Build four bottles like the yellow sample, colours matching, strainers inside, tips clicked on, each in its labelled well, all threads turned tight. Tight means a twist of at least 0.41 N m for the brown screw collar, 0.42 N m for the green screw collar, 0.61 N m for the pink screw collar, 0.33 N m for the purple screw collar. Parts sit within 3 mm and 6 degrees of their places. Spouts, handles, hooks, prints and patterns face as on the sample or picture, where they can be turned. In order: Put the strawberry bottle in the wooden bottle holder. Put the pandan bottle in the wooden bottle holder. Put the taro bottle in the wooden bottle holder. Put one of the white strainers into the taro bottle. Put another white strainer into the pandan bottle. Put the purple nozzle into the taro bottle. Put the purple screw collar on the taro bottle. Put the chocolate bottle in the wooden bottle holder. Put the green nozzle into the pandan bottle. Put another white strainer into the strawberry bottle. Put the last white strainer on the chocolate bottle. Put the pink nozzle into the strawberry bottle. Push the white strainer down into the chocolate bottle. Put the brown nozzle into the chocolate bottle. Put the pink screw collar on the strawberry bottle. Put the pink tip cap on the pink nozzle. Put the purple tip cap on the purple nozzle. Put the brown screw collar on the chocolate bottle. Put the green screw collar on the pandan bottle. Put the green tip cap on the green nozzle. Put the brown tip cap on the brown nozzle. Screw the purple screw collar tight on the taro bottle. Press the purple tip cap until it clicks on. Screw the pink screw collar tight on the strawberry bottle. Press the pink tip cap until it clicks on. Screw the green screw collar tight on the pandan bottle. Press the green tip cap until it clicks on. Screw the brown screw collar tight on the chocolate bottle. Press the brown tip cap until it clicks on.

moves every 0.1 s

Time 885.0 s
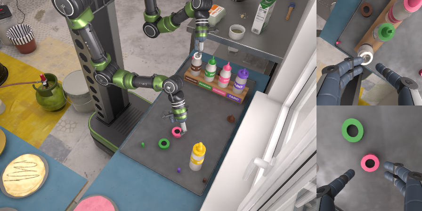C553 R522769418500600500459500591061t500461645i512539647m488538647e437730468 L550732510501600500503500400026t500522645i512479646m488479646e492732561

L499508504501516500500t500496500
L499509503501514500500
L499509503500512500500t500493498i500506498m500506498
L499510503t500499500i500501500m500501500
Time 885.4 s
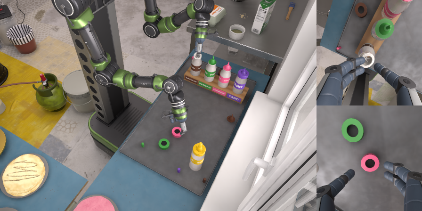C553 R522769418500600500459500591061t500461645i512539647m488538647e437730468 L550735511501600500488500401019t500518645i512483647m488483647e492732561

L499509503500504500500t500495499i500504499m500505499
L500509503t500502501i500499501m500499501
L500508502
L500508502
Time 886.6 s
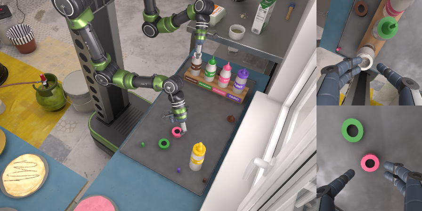C553 R522769418500600500459500591061t500461645i512539647m488538647e437730468 L550738512500600501486501401031t500524645i512476647m488475647e491732562

L498477499499490500500i500496500m500497500
L498485499500493500500i500505499m500505499
Li500508499
L499497500
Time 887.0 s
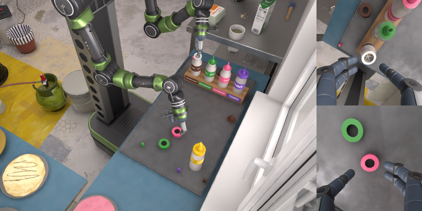C553 R522769418500600500459500591061t500461645i512539647m488538647e437730468 L550731512500600500497500400046t500530645i512467647m488468647e493731561

Li500503500m500502500
hold
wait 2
L499500500501499499500
L499500500502497499500
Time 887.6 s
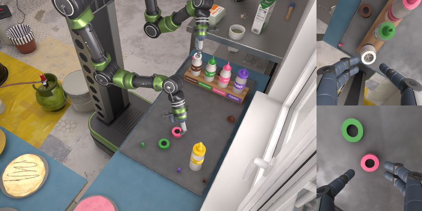C553 R522769418500600500459500591061t500461645i512539647m488538647e437730468 L550731512500600501498501400042t500530645i512471646m488471647e493731560

L499502499505493497500
L499503498507490496500
L498505496511486494500
L498507496513483494500
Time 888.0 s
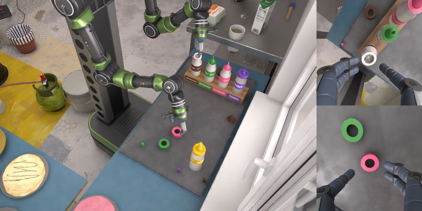C553 R522769418500600500459500591061t500461645i512539647m488538647e437730468 L550732512503600506505506400042t500530645i512471646m488471647e492731560

L498508496514482493500
L498509496513482493500
L498510498511485494500
L499511500508489495500
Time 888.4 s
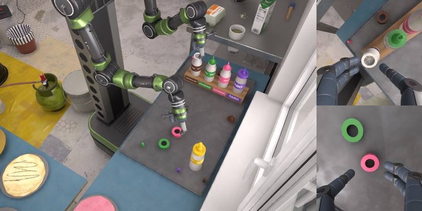C553 R522769418500600500459500591061t500461645i512539647m488538647e437730468 L550735510507597524527521406042t500530645i512471646m488471647e491731559

L500512502505493497500
L500512503
L500509503
L499506502
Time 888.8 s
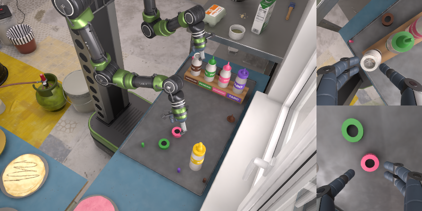C553 R522769418500600500459500591061t500461645i512539647m488538647e437730468 L550739511508595529534524409042t500530645i512471646m488471647e489732560

hold
L499501501t500496500i500504500m500504500
Lt500488500i500512500m500512500
hold
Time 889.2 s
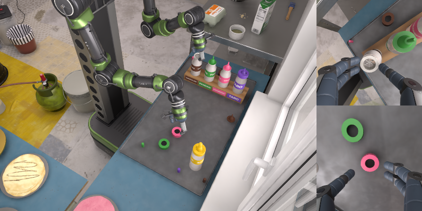C553 R522769418500600500459500591061t500461645i512539647m488538647e437730468 L550739511508595529534524409035t500526645i512475647m488474647e489732560

Li500508500m500508500
Lt500495498i500504498m500504498
L499500500501501500500t500488495i500510496m500509496
Lt500480491i500516494m500515494
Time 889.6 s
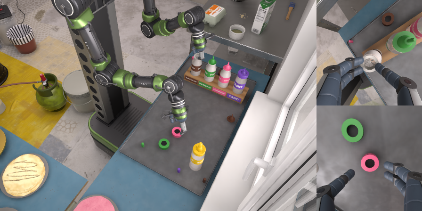C553 R522769418500600500459500591061t500461645i512539647m488538647e437730468 L550739511508595529534524409023t500520645i512480647m488480646e489732560

Lt500480491i500516494
L499500501
hold
hold
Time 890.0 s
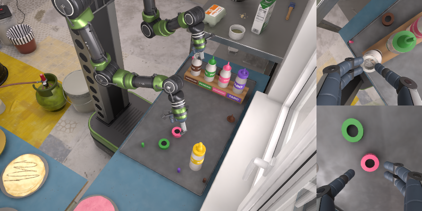C553 R522769418500600500459500591061t500461645i512539647m488538647e437730468 L550739511509595529533525409023t500520645i512480647m488480646e489732560

hold
L500500501499501501500
L500499501497501501500
L500498502495500502500
L500495504490499502500
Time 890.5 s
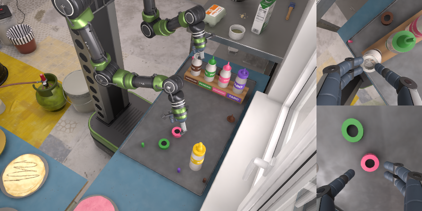C553 R522769418500600500459500591061t500461645i512539647m488538647e437730468 L550739511508596527532523408023t500520645i512480647m488480646e489732561

L500492505485498504500
L500489506481498504500
L500488506481499505500
L500490505484499504500
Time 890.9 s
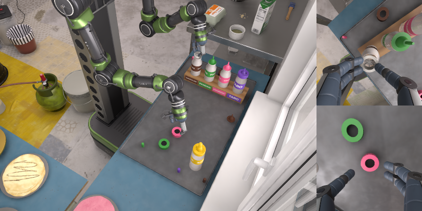C553 R522769418500600500459500591061t500461645i512539647m488538647e437730468 L550736513502600507533506406023t500520645i512480647m488480646e487732563

L500492503489500503500
hold
hold
hold
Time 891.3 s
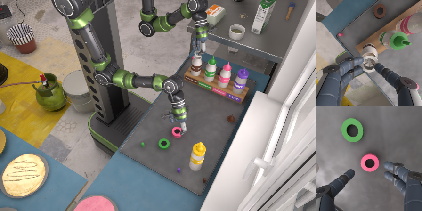C553 R522769418500600500459500591061t500461645i512539647m488538647e437730468 L551735513500600500533500406023t500520645i512480647m488480646e486732564

hold
L499500501
L499502501
L499504501
L498507500
L498509500
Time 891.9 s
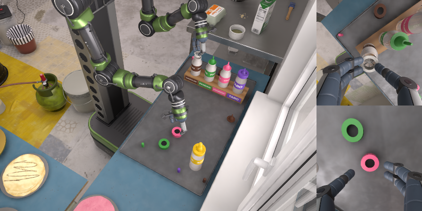C553 R522769418500600500459500591061t500461645i512539647m488538647e437730468 L551736513500600500533500406023t500520645i512480647m488480646e485732565

L498510500
L499510501
L499509501
L499508501
